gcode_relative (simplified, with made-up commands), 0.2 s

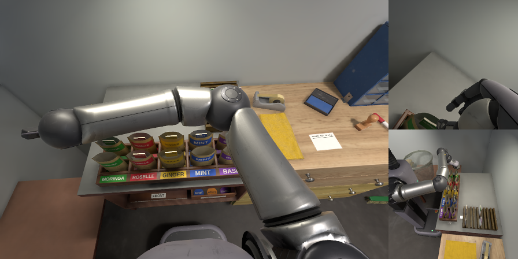R 408 237 166, 3 21 -98, 98 -18 -1, 8, tips 13 25 104, 13 54 105, 6 37 63, -8 34 56. Base. Head -4 57. Camera 122 -6 594, 54 -4 -84, -7 -100 0

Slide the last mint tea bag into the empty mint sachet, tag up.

G91 G1 X1.4 Y-0.5 Z-0.4 A0.1 B0.1 C0.0 S7.5
M100 (base) -22.1 8.5 0.0
